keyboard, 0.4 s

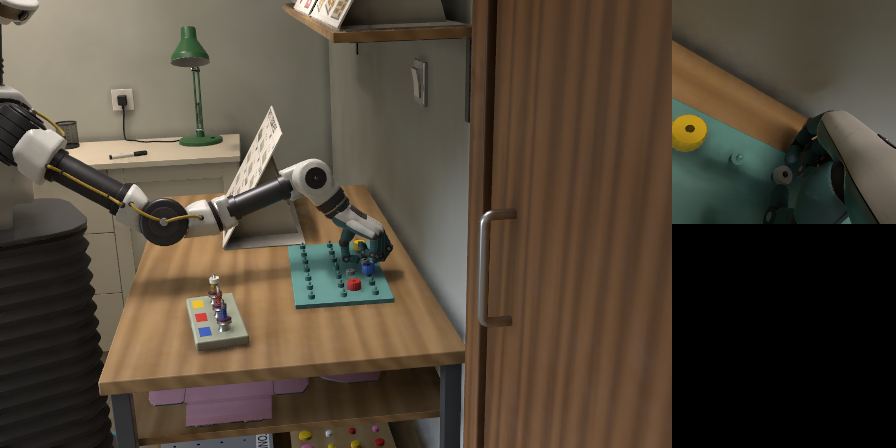R 45 577 1515, 0 100 0, 100 0 -5, 13, tips 17 27 106, 17 67 108, 6 43 74, -10 41 66, -22 40 59. Base. Camera 594, -1 30 95, 100 3 0

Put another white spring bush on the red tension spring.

> x7 thumb 1 5 0 index 1 -5 -1
